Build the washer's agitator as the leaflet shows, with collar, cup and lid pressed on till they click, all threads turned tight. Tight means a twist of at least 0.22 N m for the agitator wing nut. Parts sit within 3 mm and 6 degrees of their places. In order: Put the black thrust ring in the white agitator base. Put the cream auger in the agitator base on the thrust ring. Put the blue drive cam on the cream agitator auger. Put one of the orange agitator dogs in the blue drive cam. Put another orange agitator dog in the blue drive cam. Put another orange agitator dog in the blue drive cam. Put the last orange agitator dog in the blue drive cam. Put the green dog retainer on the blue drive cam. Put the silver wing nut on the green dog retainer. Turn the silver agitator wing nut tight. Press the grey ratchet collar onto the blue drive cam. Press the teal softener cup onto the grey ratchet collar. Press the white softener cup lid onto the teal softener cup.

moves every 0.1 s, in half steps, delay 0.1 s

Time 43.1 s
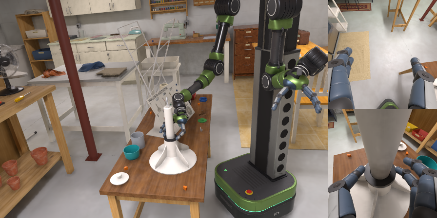C524 R491672548446548431418487556076t500452645i512554646m488536649e569610646 L613607465473563427407504538126t500575645i512426647m488426647e636616571

R501498503
hold
Rt500508500m500484498
Rt500503500m500495500
Rt500499500i500501500m500501500
Rt500498500i500503500m500502500
Rt500497500i500504500m500503499
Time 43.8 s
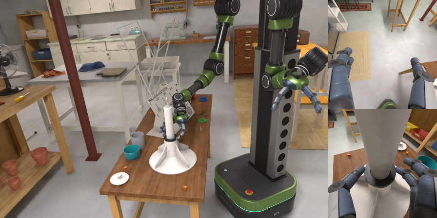C524 R491672548446548431418487556078t500451645i512554647m488538649e569610646 L613607465473563427407504538126t500575645i512426647m488426647e636616571

Rt500496500i500505500m500504499
Rt500492500i500507500m500515498
Rt500495500i500503500m500516498
Ri500499500
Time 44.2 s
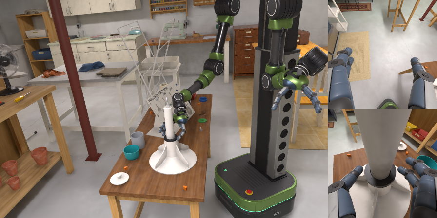C524 R491672548446548431418487556091t500445645i512560647m488546648e569610646 L613607465473563427407504538126t500575645i512426647m488426647e636616571

Ri500495500m500506499
R502496505i500495500
R519482524i500496500
R537466547
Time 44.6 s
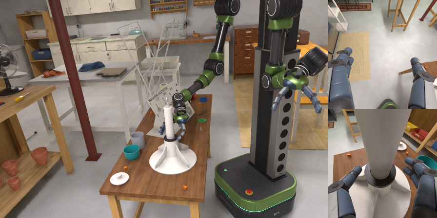C524 R491672548446548431418487556095t500444645i512557647m488555647e569610646 L613607465473563427407504538126t500575645i512426647m488426647e636616571

R553454567
R556450572
R542462555
R525476532
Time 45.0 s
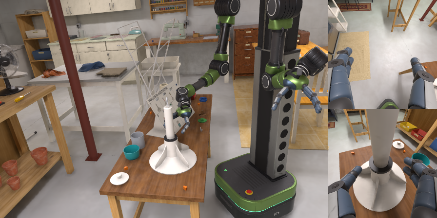C524 R498666557446548431418488556094t500444645i512555647m488555647e579614654 L613607465473563427407504538126t500575645i512426647m488426647e636616571

R511490512500498500500
hold
hold
hold
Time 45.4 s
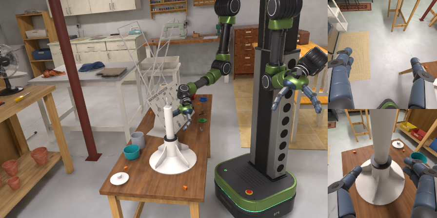C524 R500664560447549431417488555094t500444645i512555647m488555647e583615658 L613607465473563427407504538126t500575645i512426647m488426647e636616571

R500480544500508500500t500498500i500502500m500502500
R498462586501516498500
R496448621501522496500
R496442634501524496500
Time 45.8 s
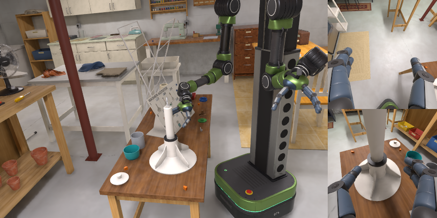C524 R500661567444549433420488559097t500442645i512557647m488557647e586616660 L613607465473563427408504538126t500575645i512426647m488426647e636616571

R497440638501524496500
R494440640501524496500
R494440640501524496500
R494440640501524496500
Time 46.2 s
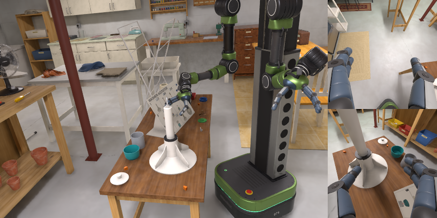C524 R498652588437551441427489568098t500442645i512557647m488557647e598616667 L613607465473563427407504538126t500575645i512426647m488426647e636616571

R494440640501526496500
R492442639501526496500
R492442639501526498500
R490442640501526498500
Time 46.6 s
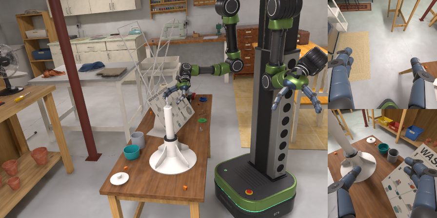C524 R497643610431553450437491577098t500442645i512557647m488557647e607615669 L613607465473563427407504538126t500575645i512426647m488426647e636616571

R490444640501526498500
R489448642499526496500
R488452644499526496500
R488458646499526496500
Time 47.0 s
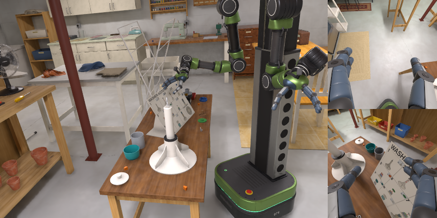C524 R495634632426554459447492585098t500442645i512557647m488557647e612615666 L613607465473563427407504538126t500575645i512426647m488426647e636616571

R487464648499526496500
R487470648498526495500
R485476649498526495500
R482484650496526494500
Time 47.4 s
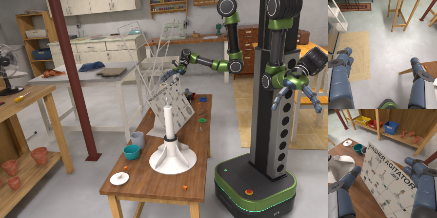C524 R492629655423556469459494591098t500442645i512557647m488557647e609615662 L613607465473563427408504538126t500575645i512426647m488426647e636616571

R480492652496526494500
R480500652494526494500
R480508652494524494500
R481512652493524496500
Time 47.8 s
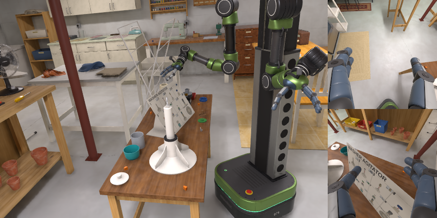C524 R489628678421557478471498596098t500442645i512557647m488557647e600616663 L613607465473563427408504538126t500575645i512426647m488426647e636616571

R484520651495524496500
R487526648495526496500
R492536645498526495500
R495544644498526495500
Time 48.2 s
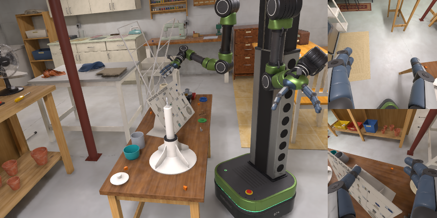C524 R486631701420559486484502599098t500442645i512557647m488557647e591616669 L613607465473563427408504538126t500575645i512426647m488426647e636616571

R501552640499526496500
R504560637501524498500
R508568632503524499500
R511574627503524497500
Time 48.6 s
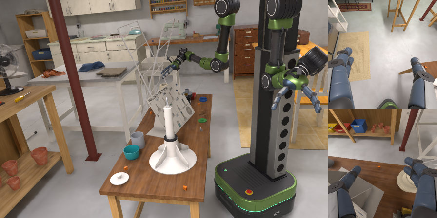C524 R485640724420560495497503600098t500442645i512557647m488557647e585615677 L613607465473563427408504538126t500575645i512426647m488426647e636616571

R514578619505522498500
R517576605505520498500
R518564584504518499500
R515546562
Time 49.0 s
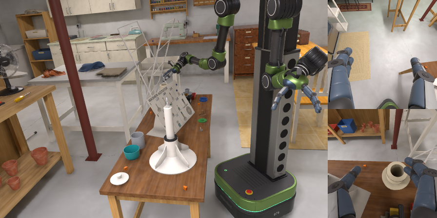C524 R486652742421561506508501600098t500442645i512557647m488557647e581613685 L613607465473563427408504538126t500575645i512426647m488426647e636616571

R510528537502508501500
hold
hold
hold
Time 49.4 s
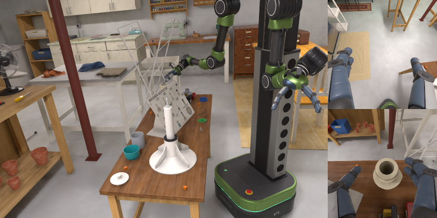C524 R488657749421560509512501599098t500442645i512557647m488557647e580612689 L613606465473563427407504538126t500575645i512426647m488426647e636616571

hold
hold
hold
R503498499
R503498497
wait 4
R488522511
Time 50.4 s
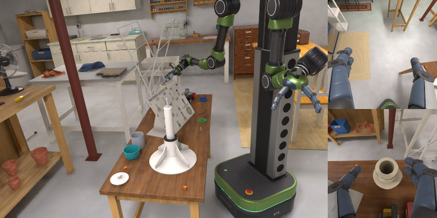C524 R488657748421560510513500599098t500442645i512557647m488557647e580612688 L613607465473563427407504538126t500575645i512426647m488426647e636616571

R476546521
R473568523
R481576517501502498500
R491568508
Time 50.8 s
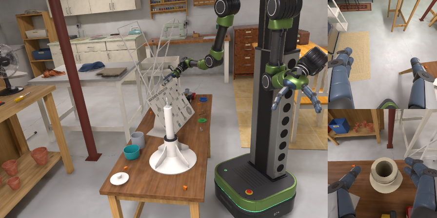C524 R484664751421560510512500599098t500442645i512557647m488557647e578611692 L613607465473563427408504538126t500575645i512426647m488426647e636616571

R499554502
R502532501
R503516499
hold
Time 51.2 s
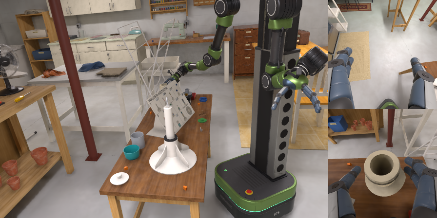C524 R484672752421561510513500599098t500442645i512557647m488557647e575609696 L613607465473563427407504538126t500575645i512426647m488426647e636616571

hold
hold
Rt500505500i500496500m500496500
Ri500495500m500495500
Rt500505500i500495500m500495500
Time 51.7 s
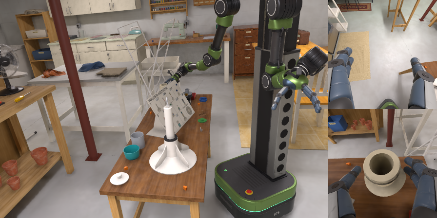C524 R484673752421561511513500599094t500444645i512555647m488555647e575609696 L613606465473563427407504538126t500575645i512426647m488426647e636616571

Rt500505500i500495500m500495500
Rt500505500i500495500m500495500
Rt500505500i500495500m500495500
Rt500505500i500495500m500495500
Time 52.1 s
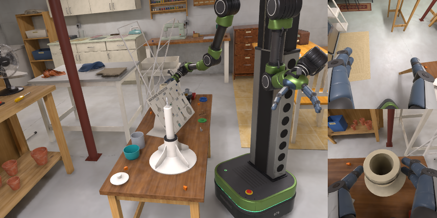C524 R484673752421561511513500599083t500450645i512550647m488550646e575609696 L613607465473563427407504538126t500575645i512426647m488426647e636616571

Rt500505500i500495500m500495500
Rt500505500i500495500m500495500
Rt500505500i500495500m500495500
Rt500500501i500495500m500495500
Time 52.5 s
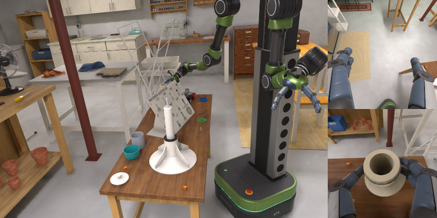C524 R484673752421561511513500599072t500455645i512544647m488544646e575609696 L613607465473563427407504538126t500575645i512426647m488426647e636616571

Rt500501500i500499500m500499500
Rt500516498i500489499m500488499
Rt500533493i500478497m500478497
Rt500542487i500469493m500469493
Ri500468493m500468493
Rt500540488i500466493m500466493
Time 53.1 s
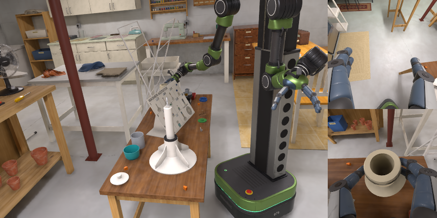C524 R484673752422561511513500599068t500458645i512543646m488543646e575609696 L613607465473563427407504538126t500575645i512426647m488426647e636616571

hold
hold
R501472490501496503500
R497444478503494503500
R491410452506488506500
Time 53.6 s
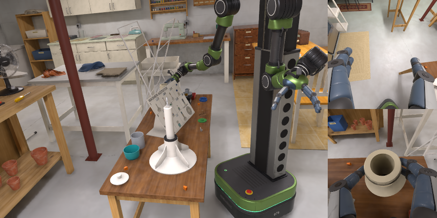C524 R484671751421561510513500599067t500458645i512543646m488543646e575609696 L613606465473563427407504538126t500575645i512426647m488426647e636616571

R489392428508482509500
R486382411511478512500
R487380402511478512500
R488382401512478515500
